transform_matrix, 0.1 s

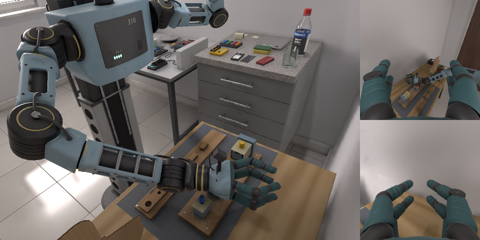R 685 -124 113, 87 49 0, 49 -87 0, 26, tips 18 -21 131, 19 21 131, -19 21 131, -19 -21 131. L 342 117 515, 60 -79 -9, -80 -60 4, 112, tips 19 66 131, 19 -66 131, -19 -66 131, -19 66 131. Base. Camera 748 -482 534, -53 61 -59, 79 61 -7
right matrix: 0.003 0.492 0.871 0.685 0.000 -0.871 0.492 -0.124 1.000 -0.001 -0.003 0.113; gripper: 0.026; thumb: 0.018 -0.021 0.131; index: 0.019 0.021 0.131; middle: -0.019 0.021 0.131; ring: -0.019 -0.021 0.131
left matrix: 0.083 -0.795 0.600 0.342 -0.050 -0.605 -0.795 0.117 0.995 0.036 -0.090 0.515; gripper: 0.112; thumb: 0.019 0.066 0.131; index: 0.019 -0.066 0.131; middle: -0.019 -0.066 0.131; ring: -0.019 0.066 0.131
base: 0.000 0.000 0.000

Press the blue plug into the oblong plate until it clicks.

right matrix: -0.009 0.492 0.870 0.685 -0.008 -0.870 0.492 -0.151 1.000 -0.002 0.011 0.107; index: 0.019 0.022 0.131
left matrix: 0.082 -0.795 0.601 0.342 -0.051 -0.605 -0.794 0.116 0.995 0.035 -0.090 0.515
